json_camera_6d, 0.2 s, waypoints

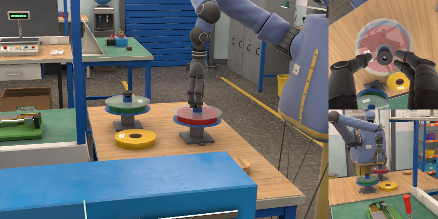R 137 -37 1831, -1 95 30, -28 29 -92, 60, tips 0 -42 176, 15 42 178, -15 41 178. Camera 676, 1 -95 -30
{"arm": {"position": [0.137, -0.037, 1.831], "rotation": [0.960, 0.089, -0.264, -0.278, 0.287, -0.917], "gripper": 0.060, "thumb": [0.000, -0.042, 0.176], "index": [0.015, 0.042, 0.178], "middle": [-0.015, 0.041, 0.178]}}

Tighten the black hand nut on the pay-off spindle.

{"arm": {"position": [0.138, -0.046, 1.828], "rotation": [0.961, 0.089, -0.262, -0.277, 0.287, -0.917], "gripper": 0.060, "thumb": [0.000, -0.042, 0.177], "index": [0.015, 0.041, 0.178], "middle": [-0.015, 0.042, 0.178]}}
